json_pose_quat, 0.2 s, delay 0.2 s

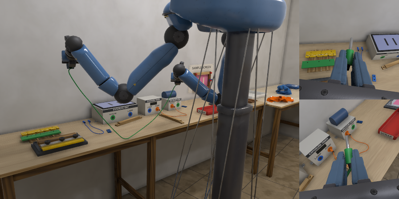R 433 -144 1106, 65 -59 -48, -69 -72 -4, 14. L 520 567 1248, 84 -19 -51, -24 -97 -3, 14. Base. Camera -764 1011 1371, 77 -59 -23, -60 -80 1
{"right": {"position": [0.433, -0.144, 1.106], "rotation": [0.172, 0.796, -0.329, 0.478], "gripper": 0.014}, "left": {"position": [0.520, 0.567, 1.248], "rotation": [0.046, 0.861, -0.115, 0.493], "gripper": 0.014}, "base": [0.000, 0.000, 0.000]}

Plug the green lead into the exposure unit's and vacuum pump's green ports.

{"right": {"position": [0.405, -0.162, 1.121], "rotation": [0.181, 0.794, -0.293, 0.502], "gripper": 0.000}, "left": {"position": [0.448, 0.653, 1.259], "rotation": [0.015, 0.851, -0.039, 0.523], "gripper": 0.000}}
